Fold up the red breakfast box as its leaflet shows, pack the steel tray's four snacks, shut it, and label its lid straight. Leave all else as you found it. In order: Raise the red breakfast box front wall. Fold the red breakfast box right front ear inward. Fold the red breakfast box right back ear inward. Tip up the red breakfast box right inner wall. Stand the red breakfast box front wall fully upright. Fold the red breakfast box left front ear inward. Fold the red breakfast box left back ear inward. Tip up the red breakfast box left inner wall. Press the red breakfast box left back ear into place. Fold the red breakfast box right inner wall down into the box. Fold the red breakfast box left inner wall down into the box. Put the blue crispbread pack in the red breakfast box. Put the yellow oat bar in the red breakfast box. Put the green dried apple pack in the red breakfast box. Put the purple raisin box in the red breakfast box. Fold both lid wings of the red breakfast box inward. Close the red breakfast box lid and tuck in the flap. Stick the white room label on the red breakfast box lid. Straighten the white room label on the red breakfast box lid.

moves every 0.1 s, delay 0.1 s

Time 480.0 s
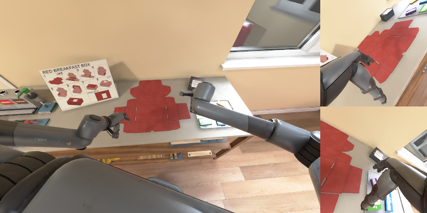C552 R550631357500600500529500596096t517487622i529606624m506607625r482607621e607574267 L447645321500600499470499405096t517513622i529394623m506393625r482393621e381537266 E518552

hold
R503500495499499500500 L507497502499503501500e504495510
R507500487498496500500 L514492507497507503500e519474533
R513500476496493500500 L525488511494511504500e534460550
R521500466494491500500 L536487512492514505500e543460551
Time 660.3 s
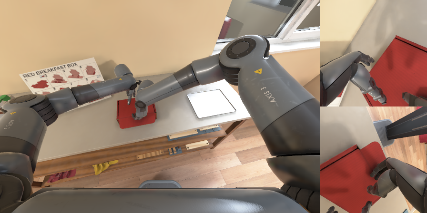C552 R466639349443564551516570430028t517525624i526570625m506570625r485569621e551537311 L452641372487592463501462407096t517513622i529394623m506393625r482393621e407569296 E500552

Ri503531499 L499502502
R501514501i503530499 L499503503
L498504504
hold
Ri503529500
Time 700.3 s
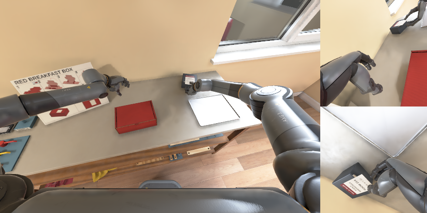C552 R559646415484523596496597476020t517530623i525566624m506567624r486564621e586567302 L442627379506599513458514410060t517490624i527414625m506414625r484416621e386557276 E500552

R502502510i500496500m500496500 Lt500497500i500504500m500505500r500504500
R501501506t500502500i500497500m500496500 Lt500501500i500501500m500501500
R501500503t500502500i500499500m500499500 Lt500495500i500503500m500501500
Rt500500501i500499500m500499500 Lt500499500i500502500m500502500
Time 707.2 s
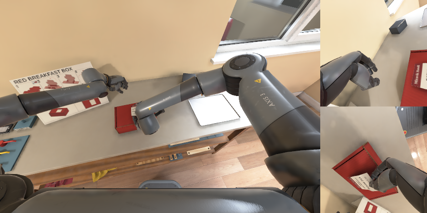C552 R469637338446524581507597476000t517541623i524554624m506554624r487548620e558547311 L443626378505599513455514412020t517471623i525435625m506435624r486434621e386556276 E500552

R500502502491500498500 L517505490501515504500t500502500i500498500m500498500r500498500
R500501501494500498500 L517505490501516504500
L518506489501516504500t500502500i500499500m500498500r500498500
L518505489501516505500i500499500
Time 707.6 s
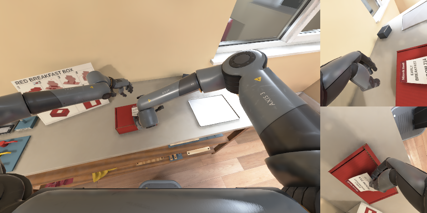C552 R469640339447534577510593465000t517541623i524554624m506554624r487548620e556545311 L450630374502599514436512424024t517473623i525433625m506433624r486433621e387555278 E500552

L517505489501516505500t500502500i500498500m500498500r500498500
L517504489502516504500
L517505489501516504500t500502500m500498500r500498500
L515504490501515504500i500499500r500499500
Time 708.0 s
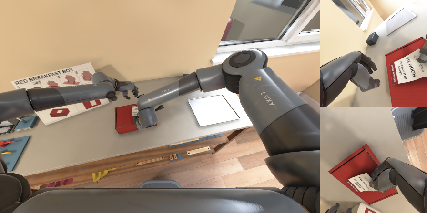C552 R469640339446535577510593465000t517541623i524554624m506554624r487548620e556545311 L457632369499599516419509442028t517475623i526431625m506431624r485431621e389553281 E500552

L513504492501512504500
L507502495501507502500
hold
L500500500
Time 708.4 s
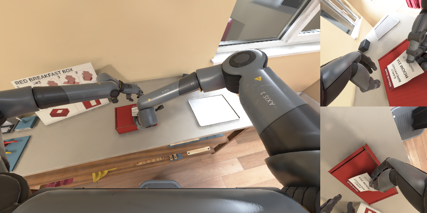C552 R469640339446535577510593465000t517541623i524554624m506554624r487548620e556545311 L462634366497598518410505457030t517476623i526430625m506430624r485430621e391553283 E500552

hold
hold
hold
L502506493
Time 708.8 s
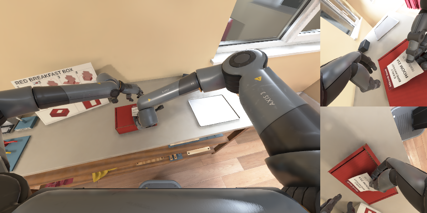C552 R469640339446535577510593465000t517541623i524554624m506554624r487548620e556545311 L462634366498598518410506458030t517476623i526430625m506430624r485430621e391553283 E500552

L504512485e498501498
L504516482e497505496
L504516485500500500500e497509495
L503515490e500509499
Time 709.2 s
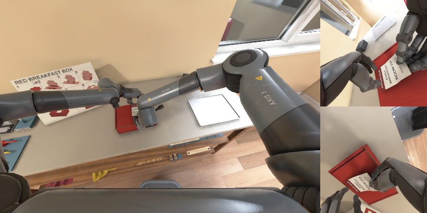C552 R469639339446535577510593465000t517541623i524554624m506554624r487548620e556545311 L464639360497598518410505458030t517476623i526430625m506430624r485430621e390554282 E500552

L501513497
L500512500
L500510500
L500506499
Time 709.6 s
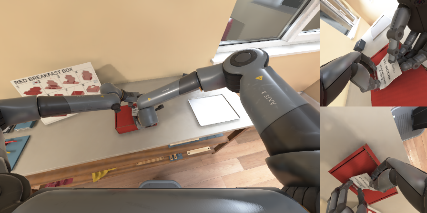C552 R469639339446535577510593465000t517541623i524554624m506554624r487548620e557544311 L464643359498598518410506457030t517477623i526430625m506430624r485430621e390557282 E500552

R500500499
hold
Lt501500501
hold
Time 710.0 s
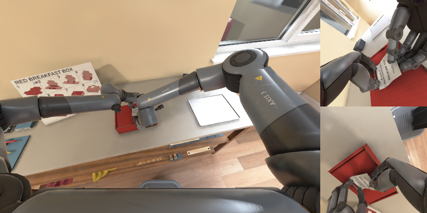C552 R469639339446535577510593465000t517541623i524554624m506554624r487548620e556545311 L464644359497598518410505457030t516476623i526430625m506430624r485430621e390557282 E500552

hold
L499507500
Rt500503499m500498499 L499508500
R500499500t500501500i500499500m500499500
R500498500t500499500i500501500m500501500
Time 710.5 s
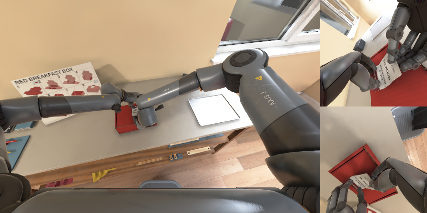C552 R469639339447534577510593465000t517541623i524555624m506554624r487548620e556545312 L464644359497598518410505458030t516476624i526430625m506430624r485430621e390557282 E500552

R500497500t500499500m500502500r500502500
R500498500t500501500i500499500m500500499r500501500
R500498500t500499500i500499500r500501500 Lt502500500
R500497500t500497500i500501499m500501500r500502500
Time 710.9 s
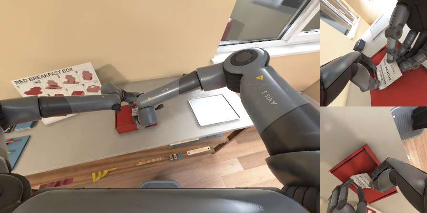C552 R469638339447535577510593465000t516540624i524557625m506556625r487549620e557544312 L464644359497598518410505457030t516476624i526430625m506430624r485430621e390557282 E500552

R501498498t500491500i501509499m500508500r499511500
R502499495t500491500i501510499m500511500
R502499491t500493500i501509499m500509499r499509500
R503500487t500496500m500505499r499507501
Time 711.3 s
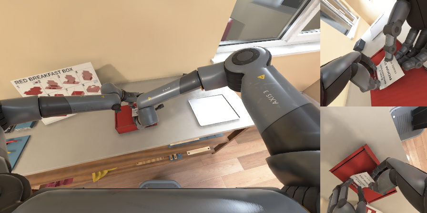C552 R470637338446534577510593465014t516533624i525565625m506564625r487557620e557544311 L464644359497598518410505458030t517477623i526430625m506430624r485430621e390557282 E500552

R507500479m500501499e502498500
R509498473499500500500i500498499m500498500e503496500 L498508500t499502501
R511498471498500500500i500496499m500496500e506496499 Lt498504501
R514498474497501499500i500498499m500499500r500501500
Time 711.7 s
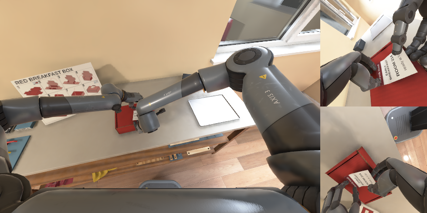C552 R471638331446534577510593466023t516530624i526571625m506568624r486564621e558544311 L465644359497598518410505458027t519473623i526430625m506430624r485430621e390558282 E500552

R520497491493502497500i500498500m500498500 Lt498506501
R526496507488503495500t500499500i500498501r500501500 Lt499507502
R532496516485503494500i500498501m500499501 Lt499508502
R533495520484503494500t501500500i500502501m500501501e526485494
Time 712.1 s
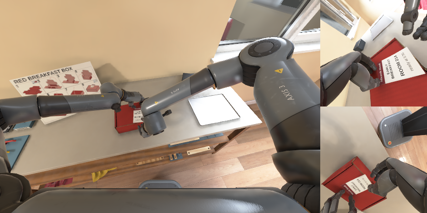C552 R480634326450544574513589456020t516530624i525567624m506565624r486565621e565537311 L465642359497598518410506458027t518473623i526430625m506430624r485430621e390557282 E500552

R528497524486503495500t501500500i500498500m500501500e523494495 Lt498508501
R519500525489502497500e518503496 Lt498509501
R507504527494501498500
R496505529i500499500 Lt499509501
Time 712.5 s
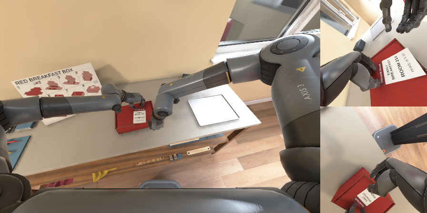C552 R492635334456562565517577439020t517529624i525566625m506565625r486565621e574536309 L465644359497598518410505458028t517474623i526430625m506430624r485430621e390558283 E500552

R493508525m500499500
R494511519 Lt499510501
R497512511
R499512504
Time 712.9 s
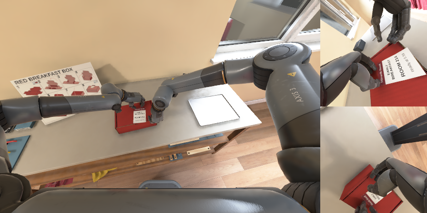C552 R491637343457563564517576437019t517529624i525565625m506565624r486565621e573541309 L465643359497598518410506458028t517474623i526430625m506430624r485430621e390558283 E500552

R499507501 Lt498511501
R499503501
R499503501m500502501 Lt498511501
Ri500503501m500503501
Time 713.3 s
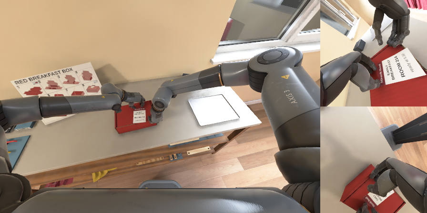C552 R490640345457563565517576437017t517529624i525563624m506563624r486565621e572543310 L465644359497598518410506458029t516476623i526430625m506430624r485430621e390558283 E500552

Lt499510501
Ri500504501m500504501
Lt500508501
Ri500505500m500505501 L496505500
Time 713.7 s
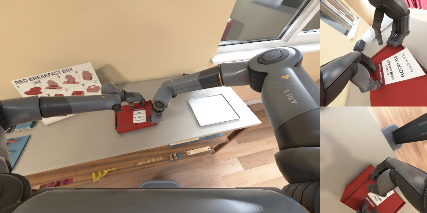C552 R490640345457563565517576437017t517529624i525563624m506563624r486565621e572543310 L465644359497598518410505458033t515479624i526430625m506430624r485430621e390558283 E500552

L497500500t501504501
Ri500505501 L498496499t501503501
Ri500505501m500505502 L501494496500502500500t502500500
Ri500505502m500506502 L504495493500504500500t501495499
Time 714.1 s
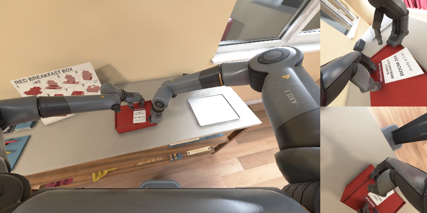C552 R491640344457563564517576437018t517529624i525563624m506563624r486565621e572542309 L464643358497598518410505457037t516484625i526430625m506430624r485430621e390557282 E500552

Ri500506502 L505499489500505500500t501494499
L506501487500506500500t500495499
L506501487500506500500
L507501488500506500500
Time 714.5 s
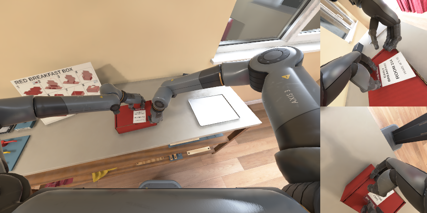C552 R490640344457563565517576437018t517529624i525564625m506564625r486565621e572542310 L466642354498598518407505464032t517478624i526430625m506430624r485430621e389555281 E500552

L506501488499505500500
Ri501506501 L504501491499504500500
hold
Ri501507501 L500501500
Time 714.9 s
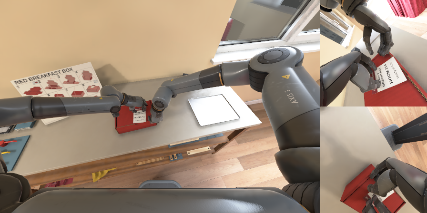C552 R490640344457563565517576437019t517529624i525564625m506564625r486565621e572542310 L469642349500598518404505471031t517477623i526430625m506430624r485430621e388554280 E500552

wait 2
Rm500505501
hold
L500501502
Ri501507501m500505501
hold
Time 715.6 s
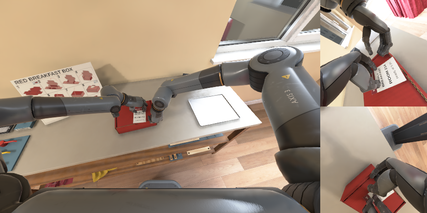C552 R490640345457563565517576437019t517529624i525564624m506565625r486565621e572542310 L469642349500598518404505471031t517477623i526430625m506430624r485430621e388554281 E500552

hold
L499503501
Ri501508501 L499505501
L500506500
Ri501508502 L500505500
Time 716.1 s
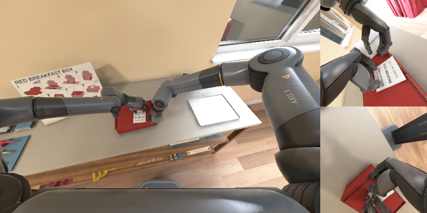C552 R490640345457563565517576437019t517529624i525564624m506565624r486565621e572542310 L469643349500598518404505471031t517477623i526430625m506430624r485430621e389555281 E500552

hold
Lt500499500
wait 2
L498502503500498499500
L496502506500496499500t500499501
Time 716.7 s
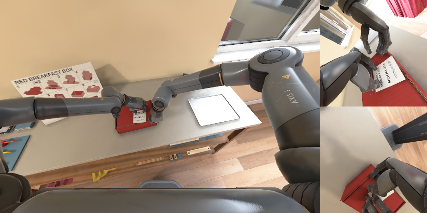C552 R490640345457563565517576437019t517529624i525565625m506565625r486565621e572542310 L469644349499598518404505471031t517477623i526430625m506430624r485430621e389556281 E500552

Rm500504502 L495502507500495500500
L495502507500495500500
L495502507500495500500
Rm500503501 L495503507500494500500t499502500
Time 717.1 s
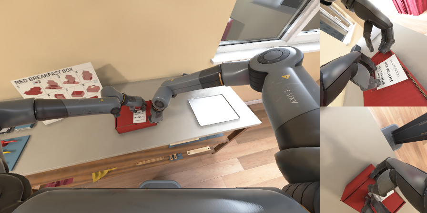C552 R490640345457563565517576437019t517529624i525565625m506566625r486565621e572542310 L468644351499598518406505466028t517475624i526430625m506430624r485430621e388557280 E500552

L495503507500494500500
Rm500503500 L494503507500495500500t499503500
hold
Rm500503500 L498502503
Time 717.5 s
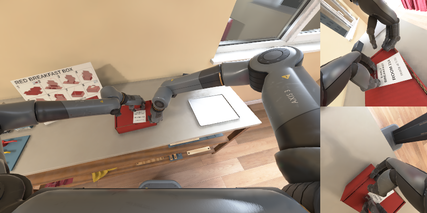C552 R490640345457563565517576437019t517529623i525565625m506565625r486565621e572543310 L466644353497598518409505458028t517475624i526430625m506430624r485430621e388559280 E500552

Lt499504500
Rm500503501
R500503500 L498501501
R501497497 L498496501t499503500
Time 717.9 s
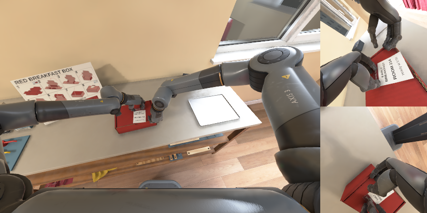C552 R490640345457563565517576437019t517529623i525564625m506565625r486565621e572542310 L466644354497598517410505457030t517476623i526430625m506430624r485430621e388559280 E500552

R501491493t500499500i501509501 L498490500500498499500t499502500
R498490486503501501500m500501500 L495489498500493498500t500499500
R493494479507502501500i500499500m500499499r500501500 L490494494499488497500
R489500473511503500500i499494499m500498499 L486497493499485495500t501498500
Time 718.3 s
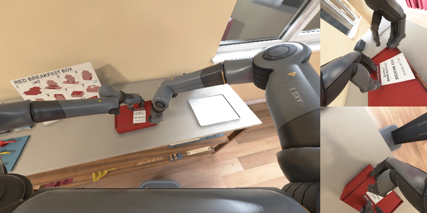C552 R490637341457562566516577438025t517529624i526573626m506568626r486565621e573539308 L464641353497599517412506453032t516479623i526430625m506430624r485430621e386558276 E500552

R486505471512503500500t500499500 L484499493499483495500
R485510473513503501500i500496499 L484500493499483495500
R485513478515505501500 L485501493499483495500
R485515486516506502500i500499500 L487500493499483495500
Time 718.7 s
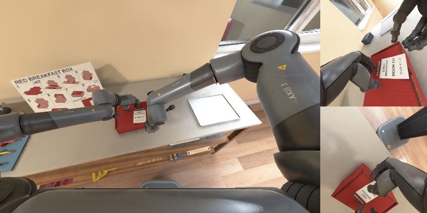C552 R485639330459549577514587452022t517528623i525567625m506566625r486566621e562535310 L459640350500599515426510433031t517477624i526430625m506430624r485430621e382562268 E500552

R484517493516505503500e467528502 L486500493498483495500
R487513500512504502500e475522500 L485500493498483495500
R492508505507502501500e486513500 L485502493499484496500
R496504508 L490506494499487497500
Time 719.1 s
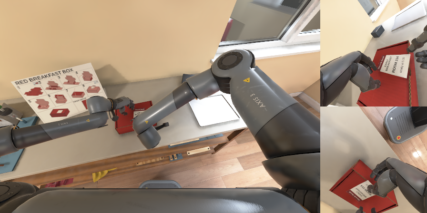C552 R479645327463529588508596472022t517528623i525566625m506566625r486566621e549546311 L452640347504599513446513417031t517477624i526430625m506430624r485430621e379566259 E500552

R499499509 L494507497499492498500
R500496505500501500500 L498511498499496499500
R500494502 L500510500
R500493500500500500500 L500506500
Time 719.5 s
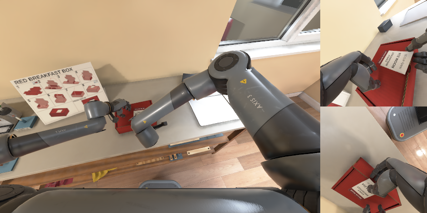C552 R478644330464527589507596474022t517528623i525566625m506566625r486566621e548546311 L449643345506599512459514410031t517477624i526430625m506430624r485430621e379570254 E500552

R500493501 L499504500t500499500
R499493502
R499494503
R498495504499500500500
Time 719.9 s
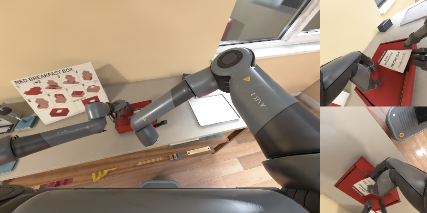C552 R478642330464527589507596474022t517528623i525566625m506566625r486566621e549544311 L449643346506599512459514410030t517476623i526430625m506430624r485430621e379570255 E500552

R498496505498500500500
R498496506498500500500
R498497506498500499500
Lt499500501
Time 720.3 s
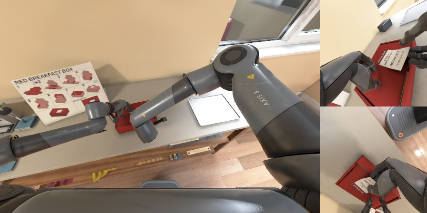C552 R477639332464529589507596472022t517528623i525566625m506566625r486566621e550542311 L449643345506599512459513410030t517476623i526430625m506430624r485430621e379570255 E500552

hold
hold
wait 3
R499501502
Lt500500499
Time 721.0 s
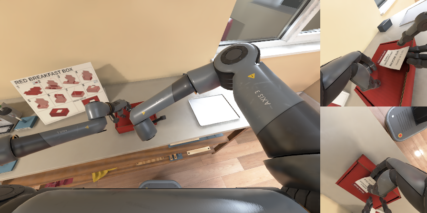C552 R476639333464530589508595471022t517528623i525566625m506566625r486566621e549542311 L449643345506599512459513410030t517476624i526430625m506430624r485430621e379570255 E500552

R500501502
hold
Lt499501500
hold
R498501501500499500500i500499500
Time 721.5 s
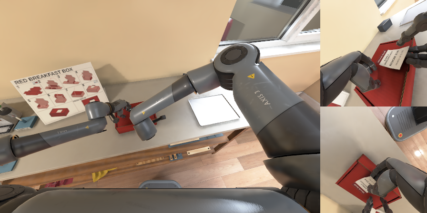C552 R476639333464530589508595471022t517528623i525566625m506566625r486566621e549542311 L449643345506599512459513410030t517477623i526430625m506430624r485430621e379570255 E500552

R495501504501498501500
R493501505502497502500t500502500i500498500r500499500
R491501505503497502500t500507499i500496499m500498500e494500499
R490501504503497501500t501511497i499494498m500497499r500497500 Le500500500
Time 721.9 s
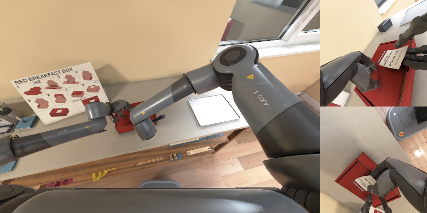C552 R474639334461528588507596473020t517528623i525565625m506565624r486566621e549542311 L449643346506599512459513410030t516476623i526430625m506430624r485430621e379570255 E500552

R489501503503497501500t501514496i499492498m500496499 Lt501501501
R491502503502497502500t501509497r500495500
R496504501t500507498i500496499m500499500
R498503501t500502500m500501501r500495500 Lt501502501
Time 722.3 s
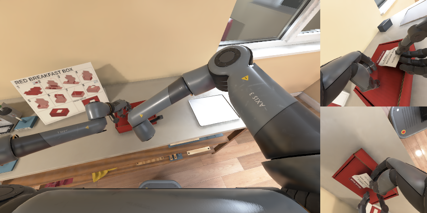C552 R471640335457524587506597476000t518541620i524557623m506558622r486562621e546543311 L449644346506599512459514410029t516475623i526430625m506430624r485430621e379570255 E500552

R499504501501500500500t500504499i500497499m500501501r500496500 Lt502502501
R499504501t500504499i500496499m500501501
R499504501t500505498i500496499r500497500 Lt502502500
Rt500506498i500496499 Lt502503500
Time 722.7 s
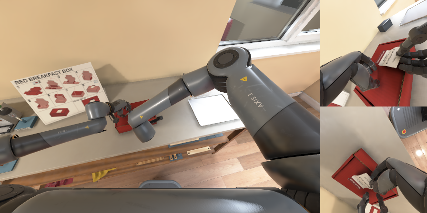C552 R470640334457523587506597477000t518542620i524556623m506555621r487557621e546544311 L449643346505599512459514410029t516475624i526430625m506430624r485430621e379570255 E500552

Rm500503502r500498500 Lt502503500
Rt501507498
Rr500499500 Lt503503501
R499501502i500496499m500502502r500499500
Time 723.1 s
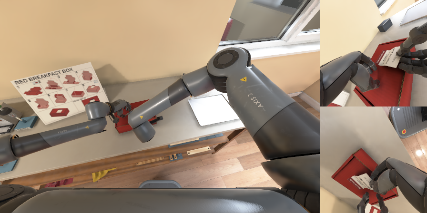C552 R470641334457523587506597477000t518542621i524555623m506554622r487555621e546544311 L449644346505599512459514410030t516476623i526430625m506430624r485430621e379570255 E500552

R499497503t501508497
R499494504r500499500
R499492504i500494499m500499500r500499500
R499491502r500499500
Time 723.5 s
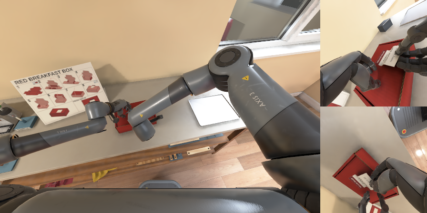C552 R470639335457523587506597477000t518543621i524556623m506557624r487554621e546543311 L449643346506599512459513410031t517477624i526430625m506430624r485430621e379570255 E500552

R499491502m500497499r500499500
R499491502t501508498r500499500 Lt501502500
R499491501i499492497r500499500
R499493501r500499500
